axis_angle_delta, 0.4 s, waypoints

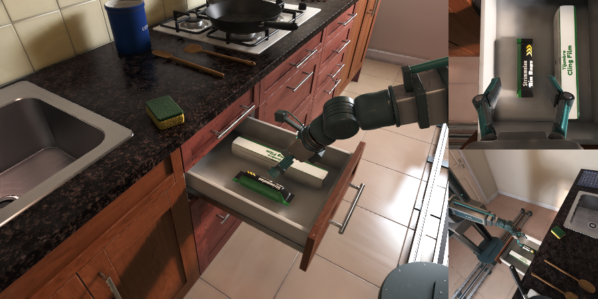R 605 138 148, 54 0 -84, 0 -100 0, 76. Base. Camera 393 719 714, 43 -63 -65, -84 -54 -3

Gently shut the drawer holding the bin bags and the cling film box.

position: 0.0 -0.1 0.1; rotation: 0.98 -0.03 0.18 0.2
base: -0.4 -8.9 9.1
